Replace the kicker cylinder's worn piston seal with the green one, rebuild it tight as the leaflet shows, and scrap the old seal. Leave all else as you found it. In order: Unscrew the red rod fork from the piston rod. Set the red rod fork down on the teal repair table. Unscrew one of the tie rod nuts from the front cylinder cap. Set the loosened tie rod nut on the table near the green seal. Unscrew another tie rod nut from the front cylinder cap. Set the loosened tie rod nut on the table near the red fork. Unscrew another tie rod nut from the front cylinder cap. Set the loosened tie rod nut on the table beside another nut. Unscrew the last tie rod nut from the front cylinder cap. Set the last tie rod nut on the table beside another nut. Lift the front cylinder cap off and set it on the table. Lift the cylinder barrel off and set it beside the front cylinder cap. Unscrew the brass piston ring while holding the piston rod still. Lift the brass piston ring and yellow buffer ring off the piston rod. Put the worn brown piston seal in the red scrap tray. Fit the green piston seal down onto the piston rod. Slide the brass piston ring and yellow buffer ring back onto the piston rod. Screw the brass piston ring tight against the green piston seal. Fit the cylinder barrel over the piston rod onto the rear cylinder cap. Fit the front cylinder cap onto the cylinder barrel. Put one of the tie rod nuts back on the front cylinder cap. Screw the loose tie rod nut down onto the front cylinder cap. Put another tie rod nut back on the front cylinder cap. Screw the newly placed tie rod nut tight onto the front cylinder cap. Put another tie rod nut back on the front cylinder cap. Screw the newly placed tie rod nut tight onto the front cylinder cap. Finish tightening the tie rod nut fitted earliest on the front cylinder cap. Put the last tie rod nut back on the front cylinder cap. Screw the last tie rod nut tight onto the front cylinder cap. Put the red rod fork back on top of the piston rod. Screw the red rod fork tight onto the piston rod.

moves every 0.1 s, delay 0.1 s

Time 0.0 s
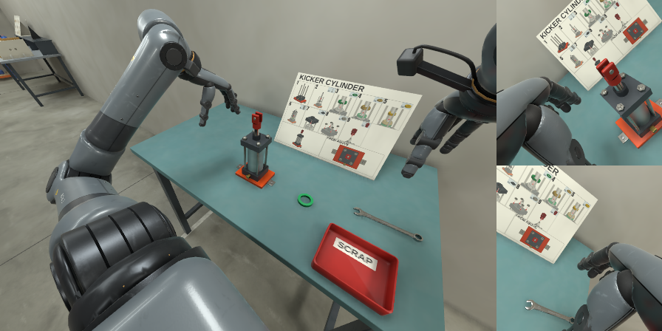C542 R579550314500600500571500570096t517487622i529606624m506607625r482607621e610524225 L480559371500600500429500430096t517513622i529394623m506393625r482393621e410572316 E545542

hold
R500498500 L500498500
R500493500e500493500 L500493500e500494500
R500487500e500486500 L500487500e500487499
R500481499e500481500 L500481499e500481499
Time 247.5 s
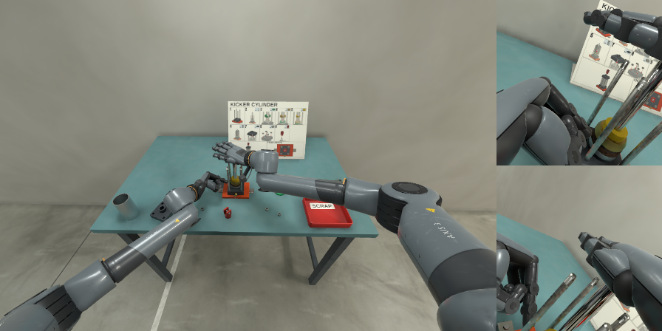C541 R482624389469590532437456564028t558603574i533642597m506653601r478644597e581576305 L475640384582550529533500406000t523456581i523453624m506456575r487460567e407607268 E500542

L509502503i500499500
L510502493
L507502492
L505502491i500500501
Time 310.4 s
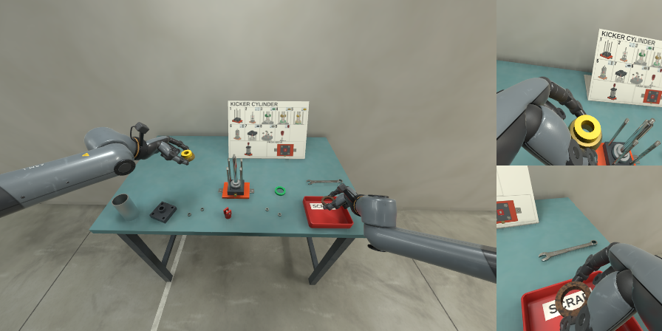C542 R579638353459586530566505575028t517516624i526575625m506545563r486543556e628558252 L447596370572569508521489403025t517481624i526424625m506455563r486457556e377551260 E500542

R502522499 Lt501488498
R502524499
R501521499
R500516499
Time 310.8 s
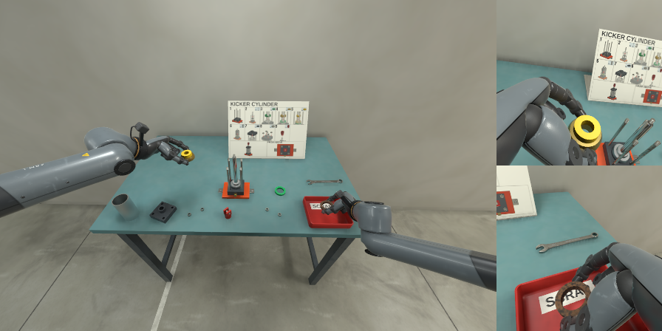C542 R580647352459586529565506575028t517516624i526575625m506545563r486543556e627565252 L447596369572569508521489403025t516481624i526424625m506455563r486457556e377551260 E500542

R500512500
R500510500t501512499
R500506500
hold
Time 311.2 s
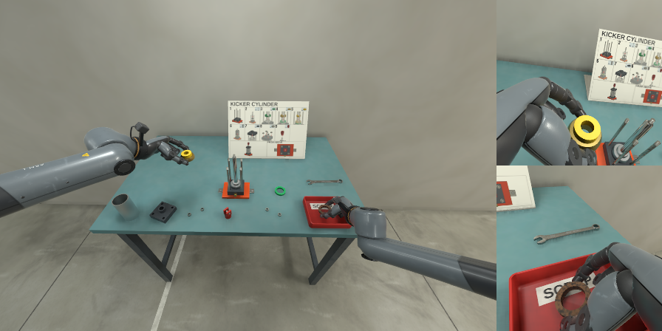C542 R580653352459586529565506575028t517516624i526575625m506545563r486543556e627569252 L447596370572569508521489403025t516481624i526424625m506455563r486457556e377551260 E500542

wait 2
Rt501506499i500494499
Rt501500500i500499500
R500499500t500499500i500501500
Rt500499500i500502500
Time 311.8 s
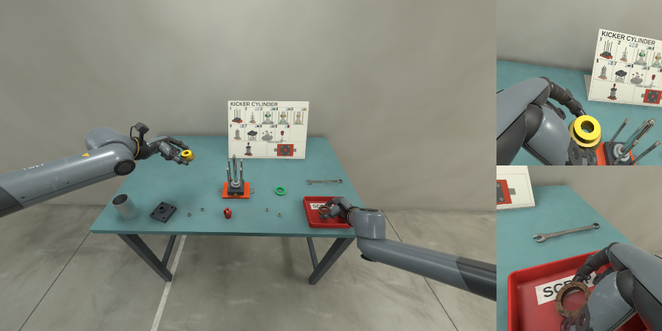C542 R580653352459586529566506575030t517515624i526576625m506545563r486543556e627569252 L447596370572569508521489403025t516481624i526424625m506455563r486457556e377551260 E500542

Rt500498500i500502500
Rt500497500i500503500 Lt504488498
Rt500493500i501507500m500499504r500498504
Rt500495500m500498507r500499505
